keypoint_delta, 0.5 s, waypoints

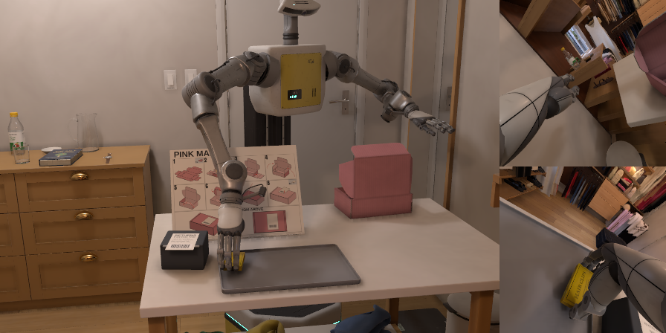R -53 597 1317, -1 100 -1, -11 -1 -99, 84, tips 10 0 134, 25 100 136, 7 100 135, -11 101 131. L 699 439 2024, 17 93 -33, -42 37 82, 40, tips 30 -104 101, 29 -155 104, 4 -165 111, -19 -156 105. Base. Camera 633, -1 25 97, 100 2 0

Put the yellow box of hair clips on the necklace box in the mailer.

R499467501500500487503501517t500525500i499485500m500491500r500498500 L500500501502498496498501504t500500500m501501501r500500500
